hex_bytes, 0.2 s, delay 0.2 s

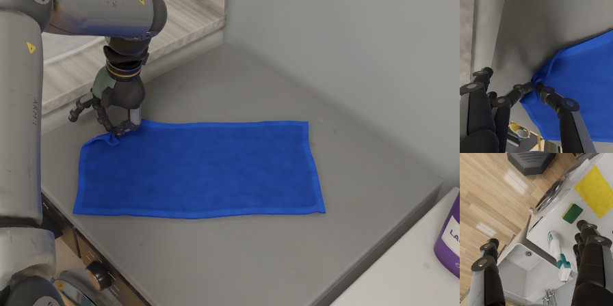R 294 473 24, 0 100 0, 2 0 100, 126, tips 0 -75 145, 23 74 147, 0 74 147, -23 74 147. L -181 771 839, -19 98 8, 89 20 -40, 1, tips 0 7 146, 23 -78 145, 0 -12 148, -23 -78 145. Camera 1656, 3 70 71, 100 -5 0

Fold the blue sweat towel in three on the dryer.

80080180080080080000080080080080080080080080080080080080082E7E07F886C788681A5E8008908008007B67C78007778078007C47DA
